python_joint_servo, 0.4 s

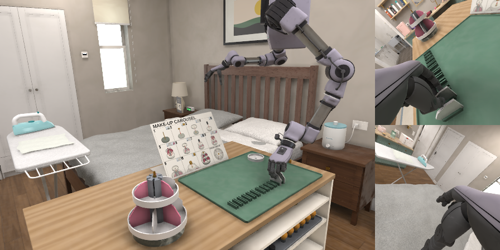R joints -23 54 126 19 -51 44, 439 -412 404, 19 2 -98, 98 -7 19, 96, tips 15 -12 123, 26 105 124, 5 106 125, -16 106 122, -40 102 103. L joints -50 2 75 -88 -28 136, 31 308 53, 0 0 -100, -61 -79 0, 11, tips 15 -34 124, 22 -61 125, 5 -59 125, -11 -40 66, -27 -38 59. Torso joints 737. Base. Camera 120 1458 603, 26 -93 -26, -96 -26 -4
right.servo_j([-0.396, 0.949, 2.201, 0.332, -0.887, 0.767])
right.gripper.move(0.096)
right.move_thumb(0.015, -0.012, 0.123)
right.move_index(0.026, 0.105, 0.124)
right.move_middle(0.005, 0.106, 0.125)
right.move_ring(-0.016, 0.106, 0.122)
right.move_little(-0.040, 0.102, 0.103)
left.servo_j([-0.872, 0.026, 1.305, -1.542, -0.488, 2.369])
left.gripper.move(0.011)
left.move_thumb(0.015, -0.034, 0.124)
left.move_index(0.022, -0.061, 0.125)
left.move_middle(0.005, -0.059, 0.125)
left.move_ring(-0.011, -0.040, 0.066)
left.move_little(-0.027, -0.038, 0.059)
torso.move(0.737)
base.move(0.000, 0.000, 0.000)

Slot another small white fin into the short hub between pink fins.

right.servo_j([-0.397, 0.950, 2.201, 0.331, -0.886, 0.768])
left.servo_j([-0.873, 0.023, 1.302, -1.554, -0.494, 2.380])
left.gripper.move(0.000)
left.move_thumb(0.015, -0.039, 0.124)
left.move_index(0.021, -0.053, 0.125)
left.move_middle(0.005, -0.052, 0.125)
left.move_ring(-0.012, -0.041, 0.066)
